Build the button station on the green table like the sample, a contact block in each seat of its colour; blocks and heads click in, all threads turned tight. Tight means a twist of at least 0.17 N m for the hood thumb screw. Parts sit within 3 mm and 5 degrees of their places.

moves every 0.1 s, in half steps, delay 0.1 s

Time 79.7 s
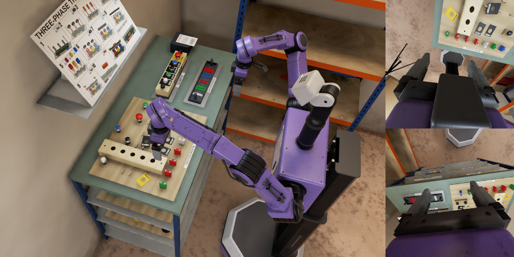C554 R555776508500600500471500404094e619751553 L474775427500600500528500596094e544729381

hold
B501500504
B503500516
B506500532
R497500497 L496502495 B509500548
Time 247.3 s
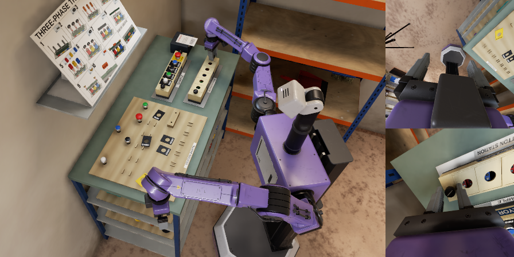C554 R535833619510599502458507410033e586786556 L476776362500600500483500598094e559729352

R499500503502350499500
R496500501502350499500
R496500501502350499500
R496500501500350500500e520532495
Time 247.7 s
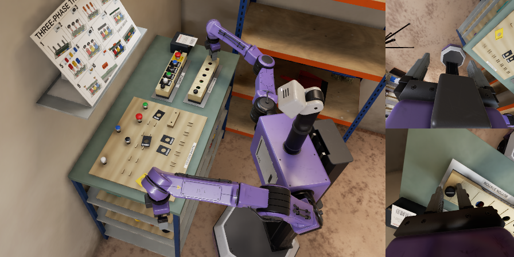C554 R535833619505599510542507410033e591789556 L476776362500600500483500598094e559729352

R496500501500348500500
R497500499500348500500
R497500499500348500500
R497500497500350500500e491528499
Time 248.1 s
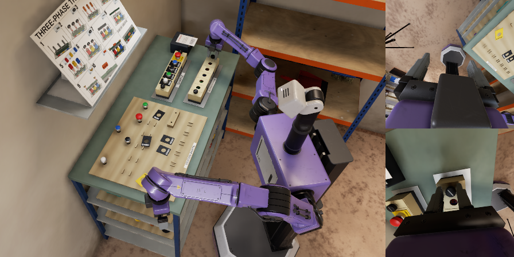C554 R534833619495599510597507475033e594795555 L476776362500600500483500598094e559729352

R497500497500350500500
R497500497500350500500
R499500496500356500500
R499498496501398502500
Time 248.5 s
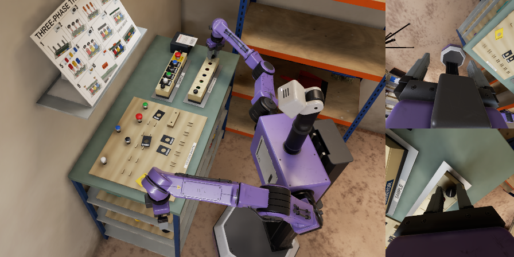C554 R534833619490599503581507558033e592798555 L476775362500600500483500598094e559729352

R499498498501444502500
hold
hold
hold
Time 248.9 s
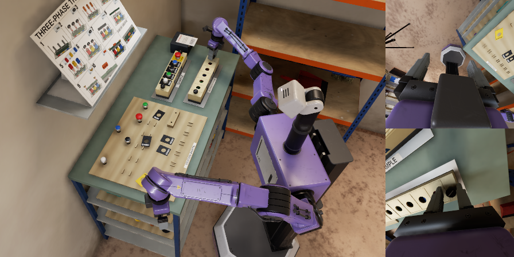C554 R533833619488599499556507582033e590799555 L476775362500600500483500598094e559729352

hold
R500500500500550500482e508502499
R501500502500598500500
R503500503500636500500
R500500500500648500500e519486500
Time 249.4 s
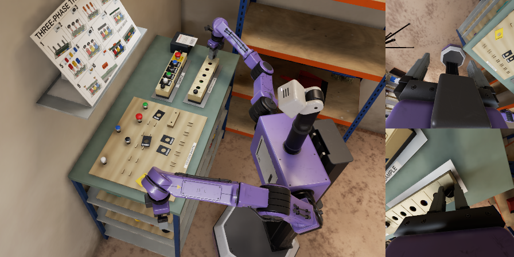C554 R534833619489599502573507568024e591799555 L477775363500600500483500599094e559729352

R500500500500652500500
R500500500500652500500
R500500500500652500500
R500500500500652500500e491472503
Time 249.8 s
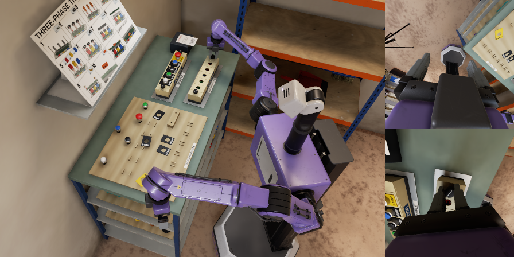C554 R534833619494599510599507488024e594796555 L477775362500600500483500598094e559729352

R500500500500652500500
R500500500500652500500
R500500500501652502500
R500500500501654502500
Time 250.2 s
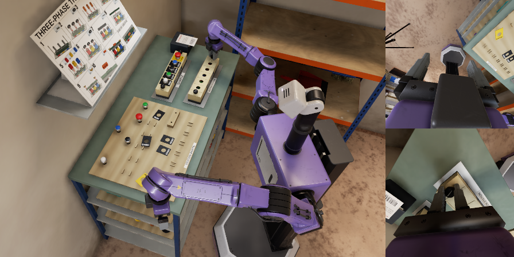C554 R535833619504599510554506416024e592791556 L477775362500600500483500598094e559729352

R500500500502654499500
R499500498502654499500
R497500499502652499500
R497500499502652499500
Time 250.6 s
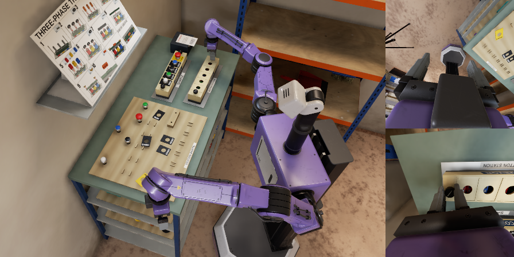C554 R535833618511599503470506405024e587786556 L477775362500600500483500598094e559729352

R497500499502652499500e475490500
R497500499502652499500
R497500499502652499500
R497500499501652497500
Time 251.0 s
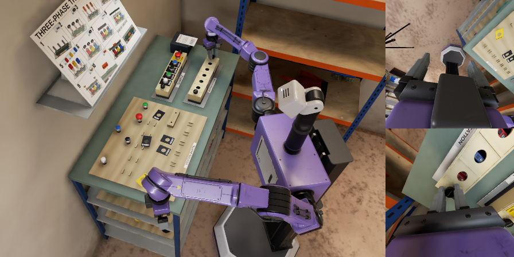C554 R535833618509599494407506463024e583784556 L476776362500600500483500598094e559729352

R497500499499652498500
R497500499499652498500
R498500501499652498500
R498500501499644498500e525486498
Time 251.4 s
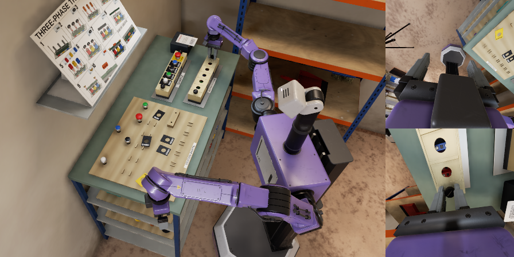C554 R534833618501599489412506548024e583781556 L476775362500600500483500598094e559729352

R500500500499602498500
R499500498499554498500
R501500497
hold
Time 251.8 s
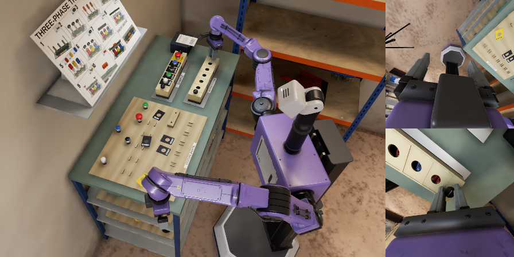C554 R534833618494599491460506591024e587779556 L477775362500600500483500598094e559729352

hold
hold
R503500497499452498510
R503500497499402498500
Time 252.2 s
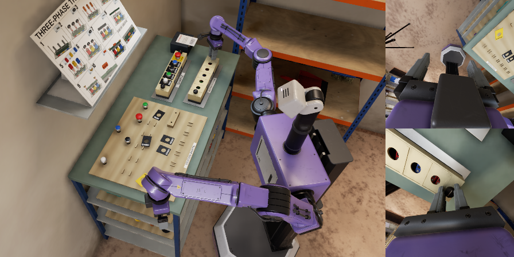C554 R534833618494599491461506592026e587779556 L476775362500600500483500598094e559729352

R503500497499364498500
R504500499498352501500
R504500501498350501500
R505500502500348500500
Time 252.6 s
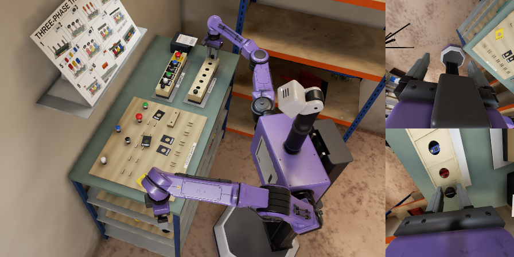C554 R534833618502599489409507541034e584781556 L476776362500600500483500598094e559729352

R504500501500348500500
R503498501500348500500
R501498504500350500500
R501500504502350499500e519520500 Le499500498
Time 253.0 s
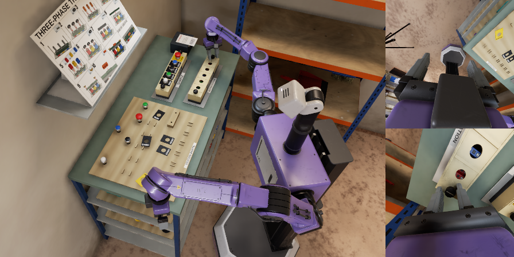C554 R535833618509599495411506456034e583783556 L476775362500600500483500598094e559729352

R501500504502350499500
R499500504500348500500
R499498503500348500500
R497500503499348498500
